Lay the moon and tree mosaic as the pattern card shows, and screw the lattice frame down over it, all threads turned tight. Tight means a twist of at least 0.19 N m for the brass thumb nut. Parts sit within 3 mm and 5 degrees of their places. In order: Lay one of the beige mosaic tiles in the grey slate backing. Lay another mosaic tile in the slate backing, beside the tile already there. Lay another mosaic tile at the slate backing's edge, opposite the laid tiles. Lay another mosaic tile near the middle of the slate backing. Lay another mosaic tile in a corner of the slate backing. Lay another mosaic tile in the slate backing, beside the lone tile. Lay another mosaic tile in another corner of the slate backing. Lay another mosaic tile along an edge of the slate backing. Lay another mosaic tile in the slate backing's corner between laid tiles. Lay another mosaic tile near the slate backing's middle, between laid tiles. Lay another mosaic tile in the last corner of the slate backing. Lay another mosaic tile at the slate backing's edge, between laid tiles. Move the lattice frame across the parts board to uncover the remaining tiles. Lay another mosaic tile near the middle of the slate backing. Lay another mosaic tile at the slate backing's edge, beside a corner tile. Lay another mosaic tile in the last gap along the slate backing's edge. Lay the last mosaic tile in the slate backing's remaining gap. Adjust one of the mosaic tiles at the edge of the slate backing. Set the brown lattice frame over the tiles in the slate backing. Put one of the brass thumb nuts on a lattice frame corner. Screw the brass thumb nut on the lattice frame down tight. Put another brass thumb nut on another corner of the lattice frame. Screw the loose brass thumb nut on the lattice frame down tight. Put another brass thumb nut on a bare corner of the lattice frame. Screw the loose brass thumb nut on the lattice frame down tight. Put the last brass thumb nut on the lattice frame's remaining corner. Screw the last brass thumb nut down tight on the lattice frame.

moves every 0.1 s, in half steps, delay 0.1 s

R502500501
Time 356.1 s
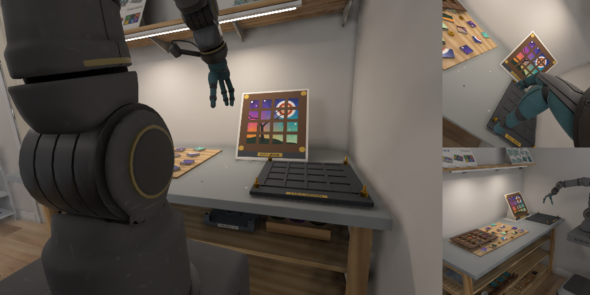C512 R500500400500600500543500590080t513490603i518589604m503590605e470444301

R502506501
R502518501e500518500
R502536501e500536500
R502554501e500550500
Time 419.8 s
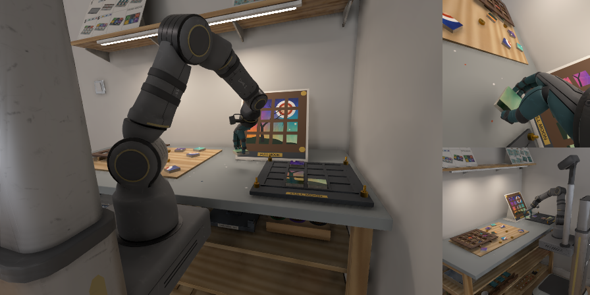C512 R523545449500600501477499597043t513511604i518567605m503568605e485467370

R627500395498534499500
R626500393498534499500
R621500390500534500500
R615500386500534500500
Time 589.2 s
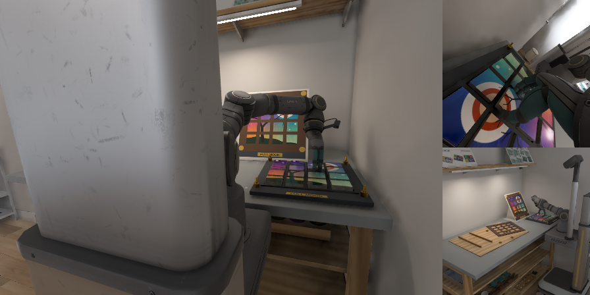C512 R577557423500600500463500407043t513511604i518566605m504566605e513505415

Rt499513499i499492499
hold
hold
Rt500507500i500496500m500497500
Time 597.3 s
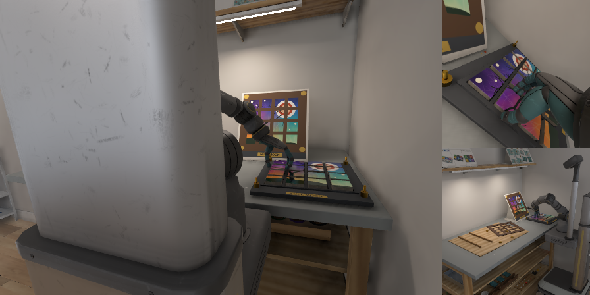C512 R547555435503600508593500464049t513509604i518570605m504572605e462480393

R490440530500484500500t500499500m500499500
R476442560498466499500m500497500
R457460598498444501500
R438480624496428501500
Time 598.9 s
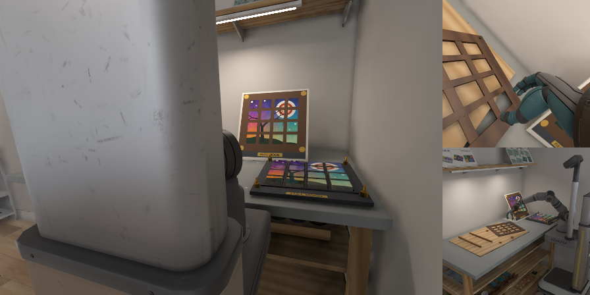C512 R479546497500600500531500595049t513509604i518570605m504570605e471478396

R367540526500438500500
R398542516502452501500e493528525
R440530507502472501500
R472516503
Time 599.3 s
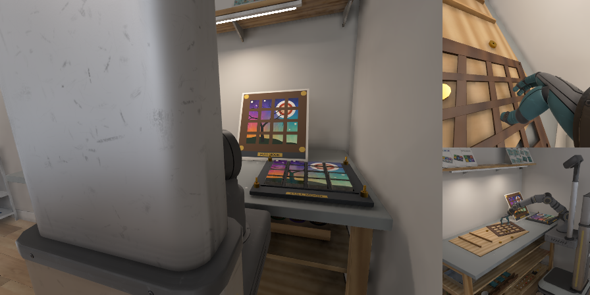C512 R460552501501600500500500600049t513509604i518570605m504570605e470482400

R494504500499496502500
hold
hold
R500502494
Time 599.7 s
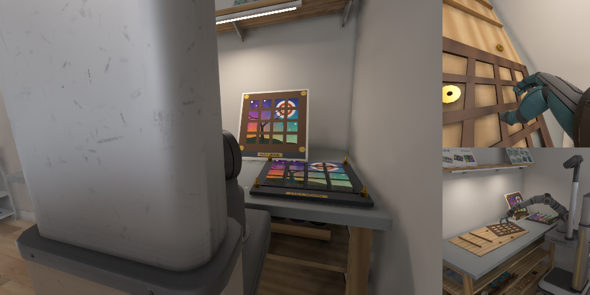C512 R459553501500600500498500600049t513509604i518570605m504570605e470483401

R499506487499498502500
R499514487
R502522492
R502530499
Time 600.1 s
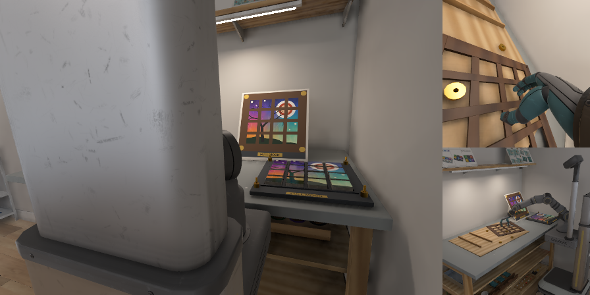C512 R458555500500600500497500600049t513509604i518570605m504570605e470482400

R502534501
R502526501
hold
hold
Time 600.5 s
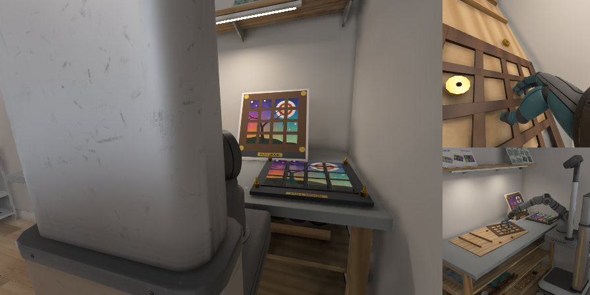C512 R458560500500600500497500600049t513509604i518570605m504570605e470483401

hold
Rt500505500i500495500m500495500
R502500499500500500500
Rt500505500i500495500m500495500
Rt500504500i500495500m500495500
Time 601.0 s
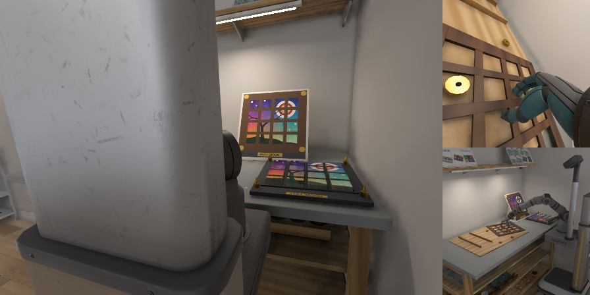C512 R458560500500600500497500600040t513513604i518566606m504566605e470483401

Rt500504500i500495500m500495500
Rt500504500i500494500m500495500
Rt500504500i500494500m499500500
Rt500504500i500494500m500501500
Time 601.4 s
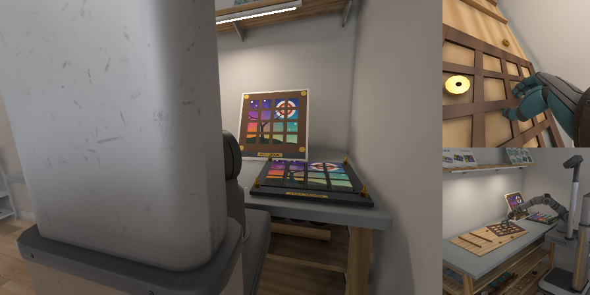C512 R458560500500600500497500600032t513517605i518562606m503563605e470483401

Rt500501500i500498500m500499500
Rt501511498i500492498m500494499
Rt502522493i499484495m500491497
Rt503528490i499480494m500489497
R500482500
R500454500501500498500i500484495m500489497
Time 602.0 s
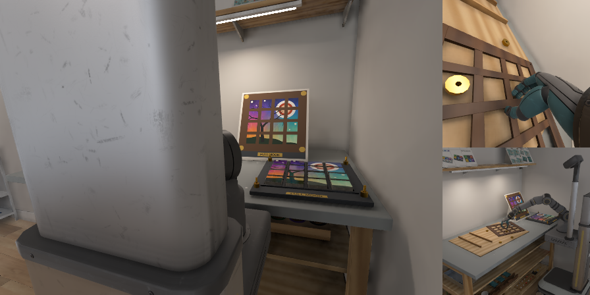C512 R458559500500600500497500600021t513524603i517555605m504560605e470483401

R509426490501498498500t502523491
R526414472502496499500
R548426445500492500500t502524490
R566448423500490500500
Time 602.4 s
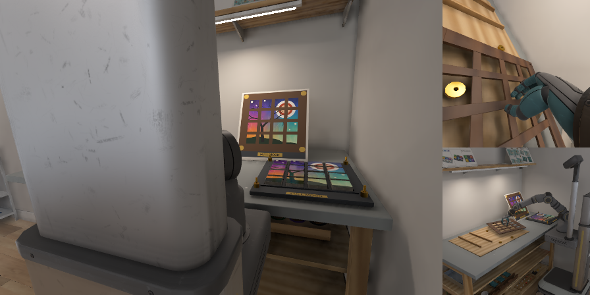C512 R461548497501600500496500600020t513524604i517554605m504559605e473476395

R579470405500488500500
R583486398500486500500
R580494393498486499500
R578496393498486499500
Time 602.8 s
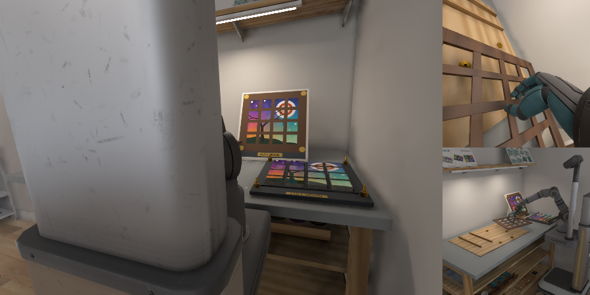C512 R473543481500600501488499599020t513524604i517554605m504559605e485465380

R579498391498486499500
R579498391498486499500
R581500391498484499500
R582500394498484499500
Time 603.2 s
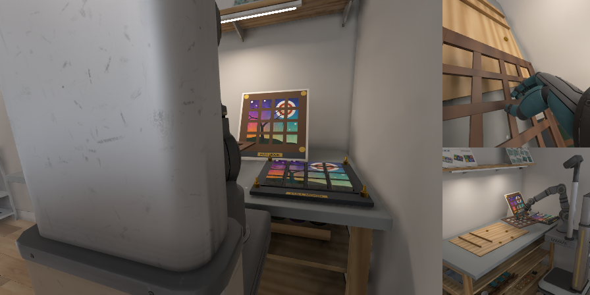C512 R487543461501600501480499598020t513524604i517554605m504559605e493460364

R587500399498484501500
R594498405498486501500
R599498415498486499500
R609498424500486500500e526506451
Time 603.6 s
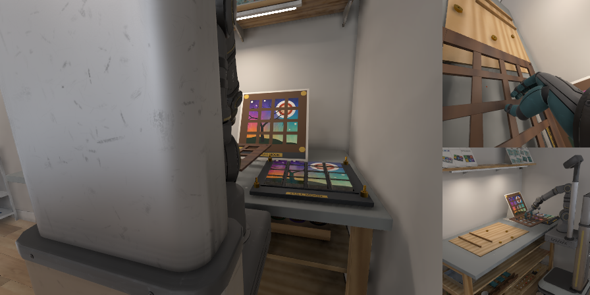C512 R502543444500600501471500596020t513524604i517554605m504559605e498460350

R617500436500488500500
R622500446498490499500
R626498455498492499500
R630498462498494499500
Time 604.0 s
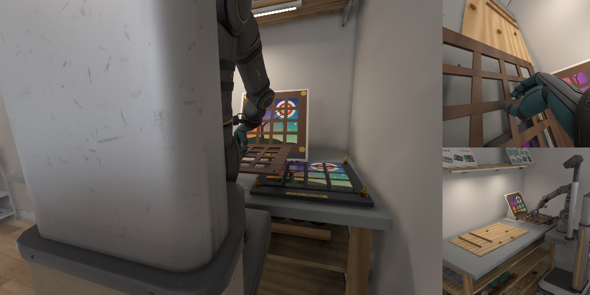C512 R521543432500600501464499593020t513524604i517554605m504559605e501460348

R633498467498494499500
R632500469499494498500
R630498471
R631498469501496498500
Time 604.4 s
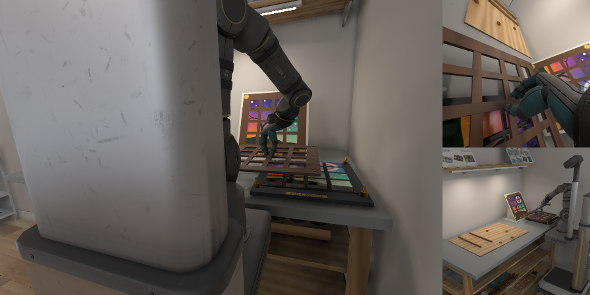C512 R544543425500600500460500592020t513524604i517554605m504559605e499461368

R619502472
R598512475
R565514482
hold
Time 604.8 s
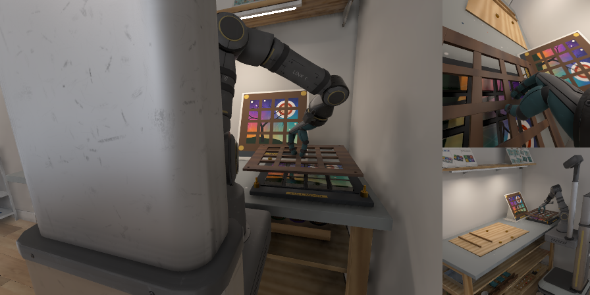C512 R564544420500600500459499591020t513524604i517554605m504559605e507468386

R511502497
hold
hold
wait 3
R498498499
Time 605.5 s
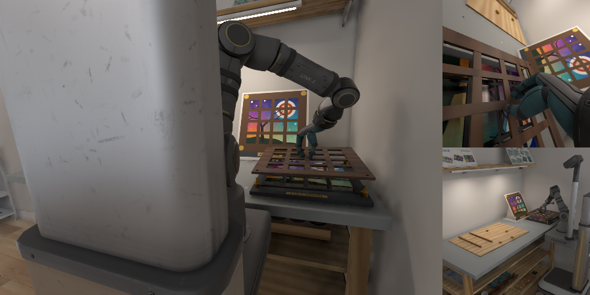C512 R566545420500600500459500591020t513524604i517554605m504559605e508469386

hold
hold
hold
R499510502498500501500
R499520504495500503500
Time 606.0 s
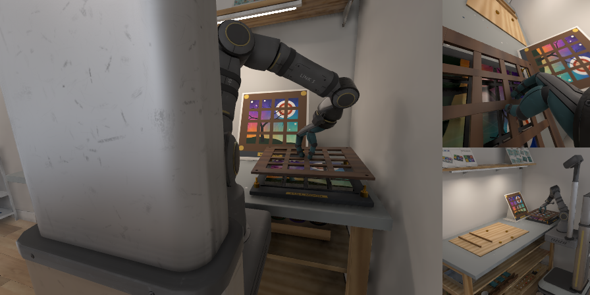C512 R566545420500600500459500591020t513524604i517554605m504559605e508469386

R499522504
R501516502
hold
hold
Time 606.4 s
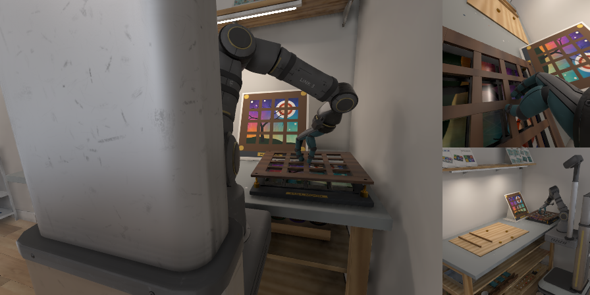C512 R566549420499600498459501591020t513524604i517554605m504559605e509470388

hold
R499500502
R499504502501500502500
R499508502
R500510500
R500512500
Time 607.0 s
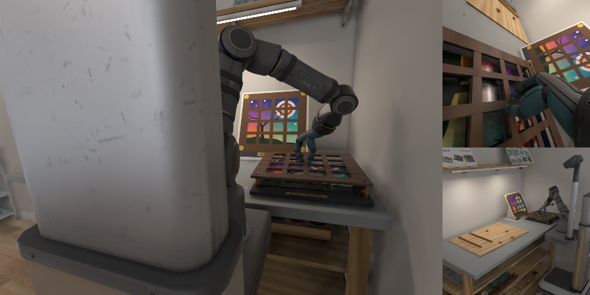C512 R565550420498600499459500591020t513524604i517554605m504559605e510471389

R500514500
R500514500e501508511
R500512500
R500510500
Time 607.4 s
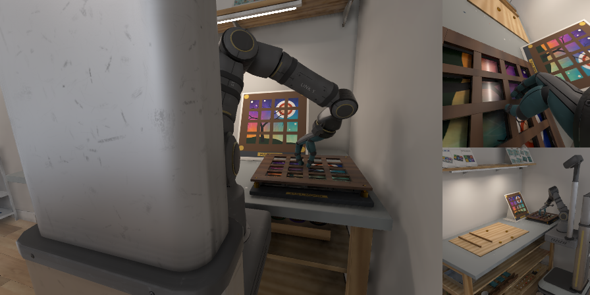C512 R565553420498600499459500591020t513524604i517554605m504559605e510472390

R500508500
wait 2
R500502500
R502502499
hold
R502504499
hold
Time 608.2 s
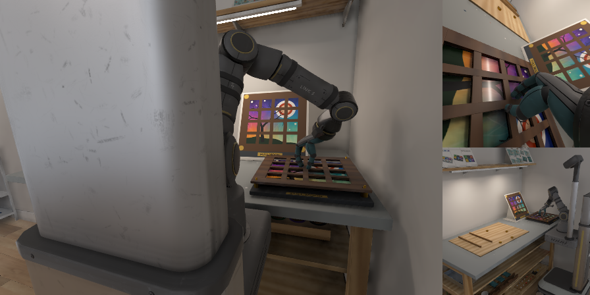C512 R565553420498600499459500591020t514524603i516554605m504560605e511472391

hold
R500498500
R500494500
R500492500
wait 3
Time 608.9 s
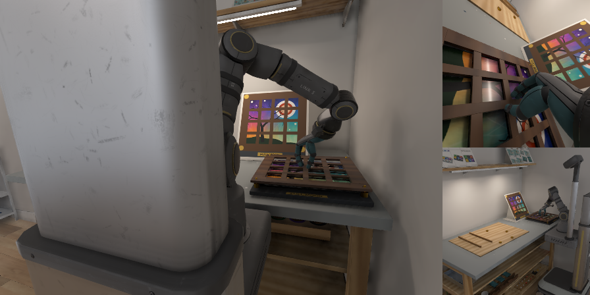C512 R565553420498600499459500591020t513524604i516554605m504559605e510472390

R502500501
R502500499
R502502499
R502504499
R500506500
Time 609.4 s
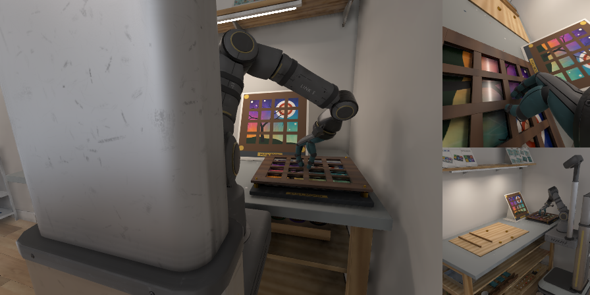C512 R566553420498600499459500591020t513524604i516554605m504559605e511472391

R500506500
hold
hold
hold
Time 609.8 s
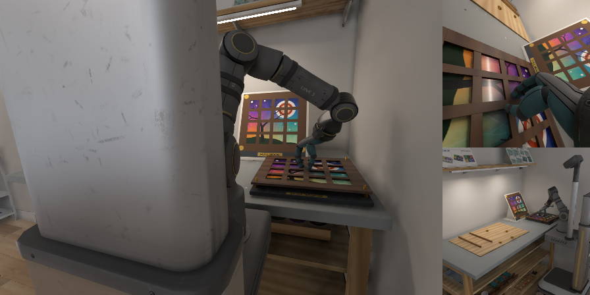C512 R566554420498600499459500591020t513524604i516554604m504560605e511472391

R500500500t502521492i500487495m500491497
Rt500509497i501496498m499497498
Rt499495500i501507500m499504499
Rt499489501i501511501m499506500
Rt499487501i501512501m499506500
Rt500489501i501506501
Rt500496500m500501500
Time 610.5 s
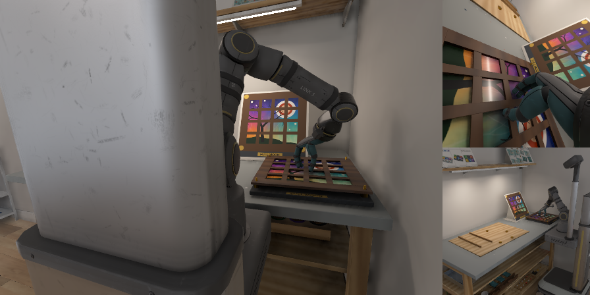C512 R566554420498600499459500591041t512513604i518566605m503566605e511472391

Rt500501500
Rt500502500
hold
R502498501
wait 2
R500496500
R500482500501502498500
R500462500503502497500
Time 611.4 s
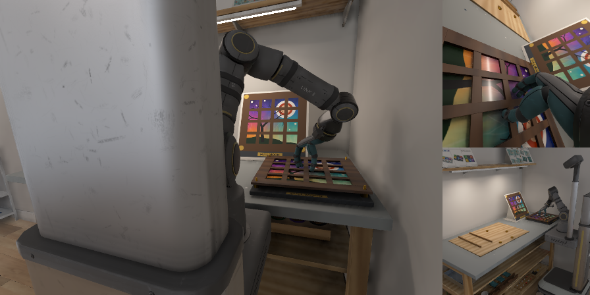C512 R566554420498600499459500591040t513513604i518566606m503566605e510472390

R487448509503496497500
R466446528502488499500
R433458550500478500500e458478478
R402476571500468500500e453482483
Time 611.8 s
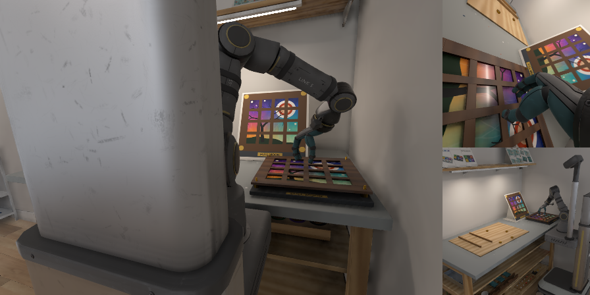C512 R561545424500600500454500589040t513513604i518566606m503566605e505468386

R381490582500462500500e452484485
R369498585500460500500e459488485
R364498582499462502500e462490488
R361498579501462502500e465494493
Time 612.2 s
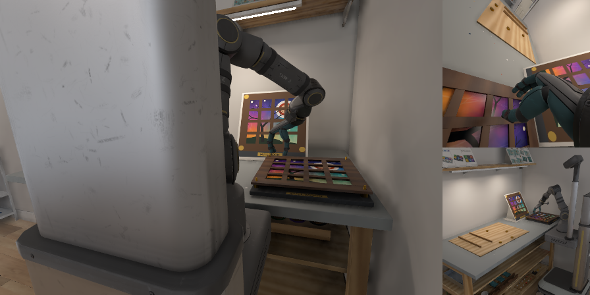C512 R542543437500600500437500578040t513513604i518566606m503566605e497465383

R359498572501462502500
R358500567502462501500
R355500563500464500500
R354498558500464500500
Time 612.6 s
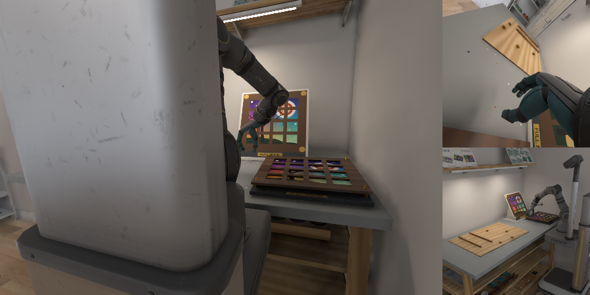C512 R517543450500600500421500561040t513513604i518566606m503566605e492465383

R351498553499464502500e463510515
R350498549501464502500e459514520
R348500542501466502500e457516522
R349498538502466501500e457516522
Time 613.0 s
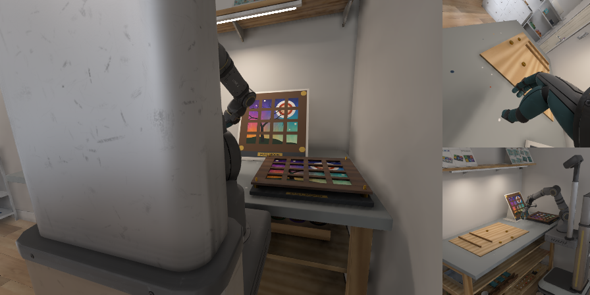C512 R490543460500600500409500542040t513513604i518566606m503566605e485467386

R347498531502466501500e457520522
R346498527502466501500e456524524
R345500521501466502500e454528525
R345498514499466502500e452532526
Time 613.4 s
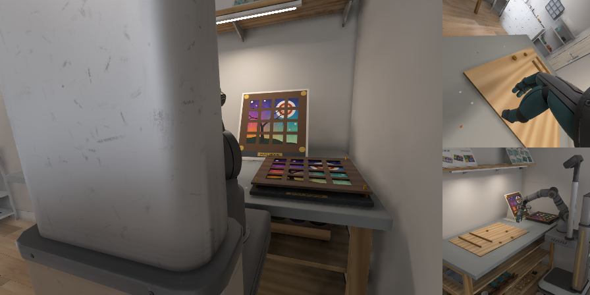C512 R463543466500600500403500523040t513513604i518566606m503566605e477471390

R344498510499466502500e449538528
R344498504500466500500
R343508499502466501500
R342526493501466502500
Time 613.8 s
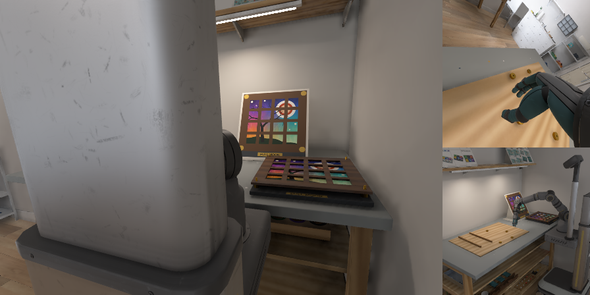C512 R435543468500600499400500502040t513513604i518566606m503566605e468479396

R358540489501470502500
R385546488501476502500
R426536490501484502500
R462520494
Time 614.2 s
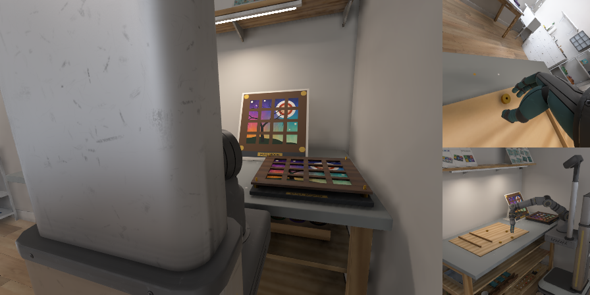C512 R411549466500600500401500484040t513513604i518566606m503566605e461489401

hold
R500500500
R502500501500500500500
hold
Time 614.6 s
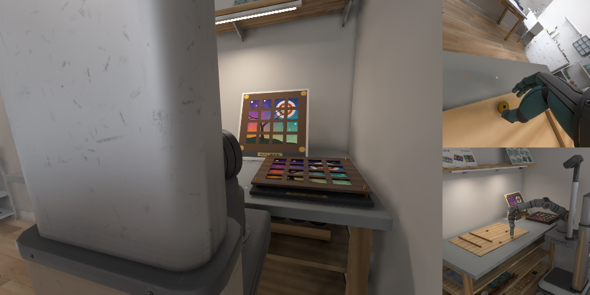C512 R408551466499600500402499482040t513513604i518566606m503566605e460490401

hold
hold
hold
R504498501
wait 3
R506514502
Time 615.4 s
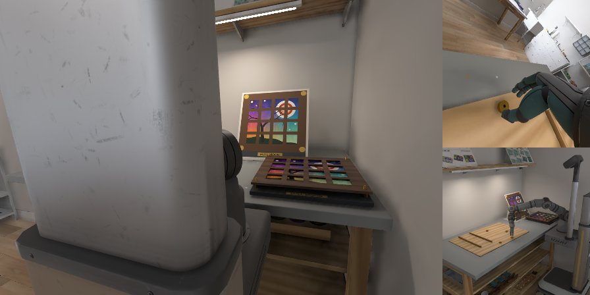C512 R408551466500600500402500482040t513513604i518566606m503566605e460490401

R508530502501500498500
R506542502
R504538501e489514503
R502526499
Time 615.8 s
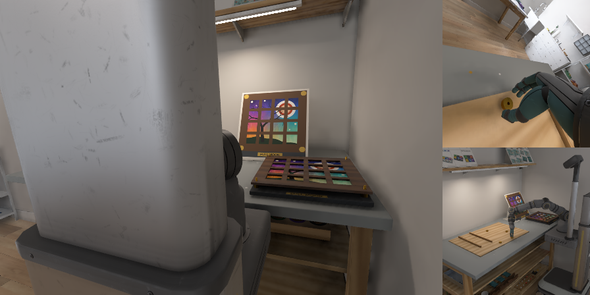C512 R409556466500600500402500482040t513513604i518566606m503566605e460492402

hold
hold
hold
Rt500503500i500496499m500498500
Rt500505500i500494499m500495500
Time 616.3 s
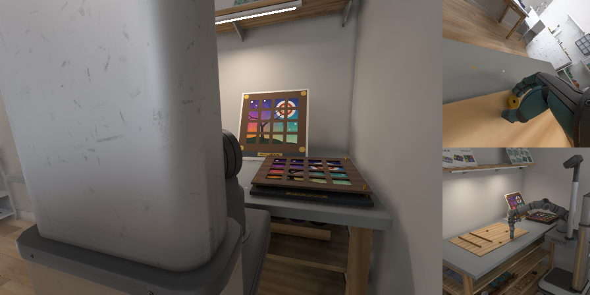C512 R409559466501600500402501482040t513513604i518566606m503566605e459493402

R502498501i500495500
Rt500504500i500496500m500496500
Rt500504500i500496500m500496500
Rt500504500i500495500m500496500
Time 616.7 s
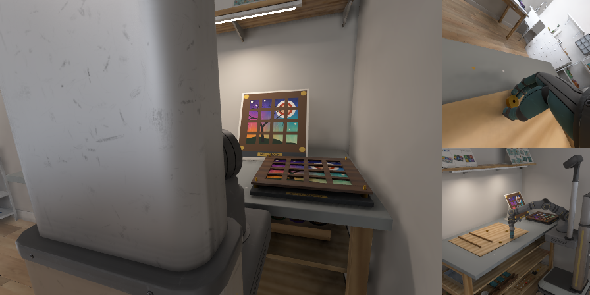C512 R409559466500600500402501482029t513518604i518559605m503560605e459493402

Rt500504500m500496500
Rt500504500i500496500m500496500
Rt500504500i500495500m500496500
Rt500499500i500497500m500498500
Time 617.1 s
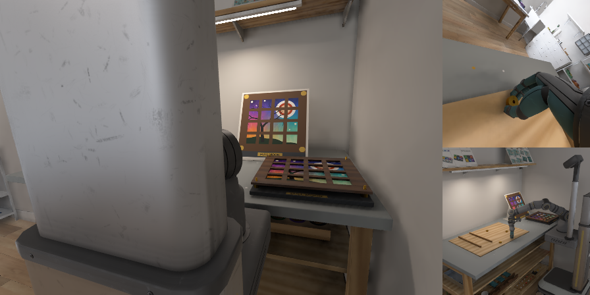C512 R409559466500600500402501482020t513522605i518555605m503556605e459493402

Rt500506498i499497499
Rt501513497i499494498m500498499
Rt501518495i499492497m500496498
Rt501516495i500491497
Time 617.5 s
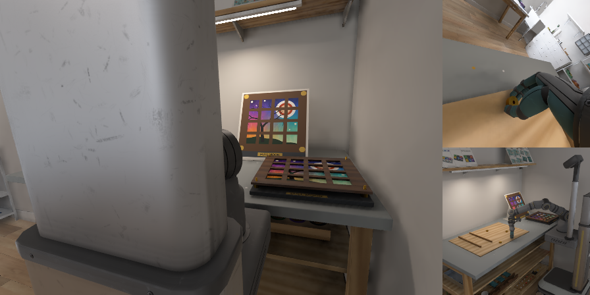C512 R409559466500600500402501482018t513524604i518553605m503555605e459493402

R502494501t501515495i500489497m501493498
R502474501
R506452500
R531430500
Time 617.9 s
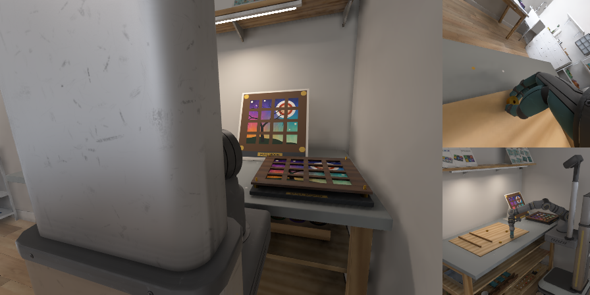C512 R409557466500600500402500482017t513525604i518553605m504555605e459491402

R563424498500502500500
R604432499500506500500
R633448496500506500500
R652470495498506499500e551450479
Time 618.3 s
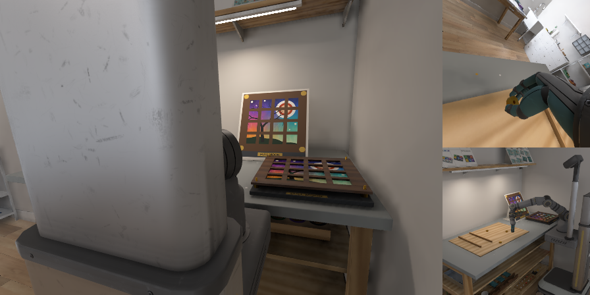C512 R424544466500600501401500484017t512524604i519552605m504555605e466482398

R659486495498506499500e548462484
R658496497498508499500t503516495i499491496e546472490
R658498497500508500500e547478496
R658500497500506500500
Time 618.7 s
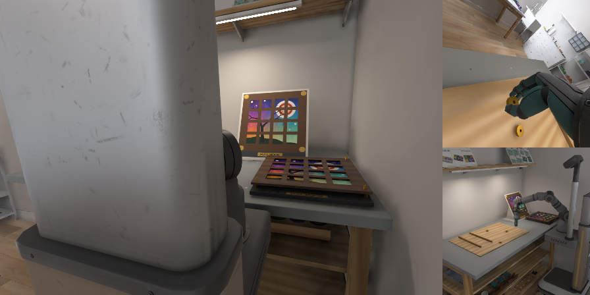C512 R448542465500600500401500488017t513524604i518552605m504555605e475475395

R658500497498506499500
R658500497498506499500
R658500497498508499500
R658500497501508498500e546510523
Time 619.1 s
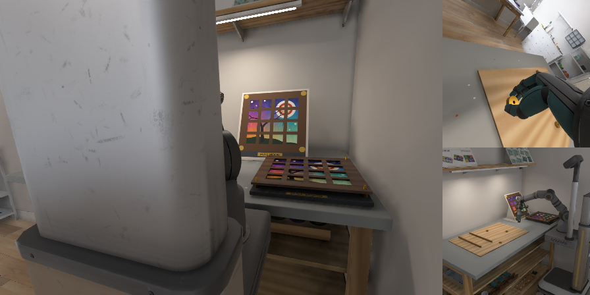C512 R479542464500600500400500493017t513524604i518552605m504555605e484475397

R656498496501508498500e546516529
R656498496501508498500e551524532
R656500496500508500500e561530535
R656500496500506500500e571538538
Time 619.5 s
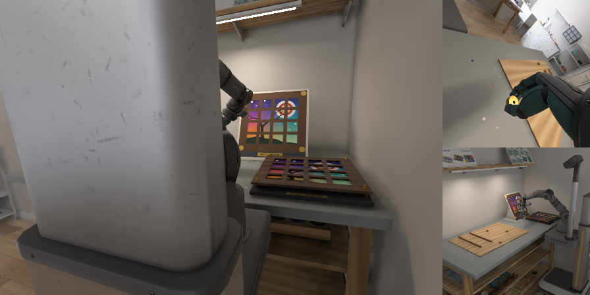C512 R503542463500600500400500497017t513524604i518552605m504555605e493478402

R658500497500506500500e579546536
R656500496500506500500e589556532
R652500497500508500500e597564526
R629500497e591564516
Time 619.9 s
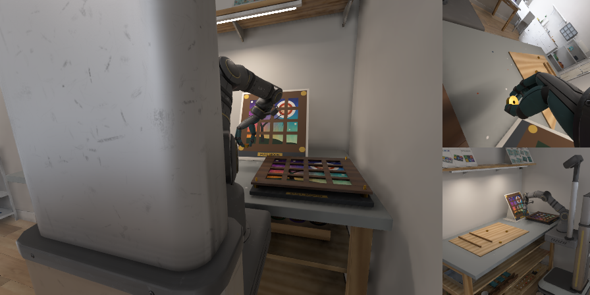C512 R530542463500600500400500501017t513524604i518552605m504555605e508488408

R600500496501506498500
R559500497
hold
R506498500500500500500
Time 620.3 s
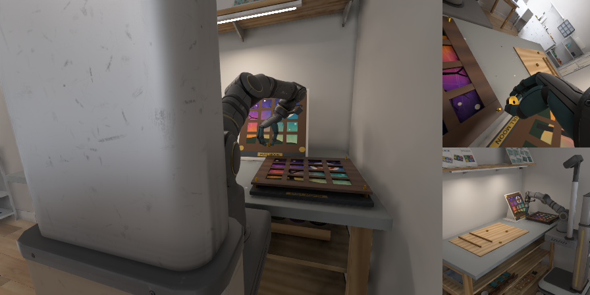C512 R547542462500600500400500504017t513524604i518552605m504555605e518495409

R500500500
hold
R500502500
R499518498504500499500
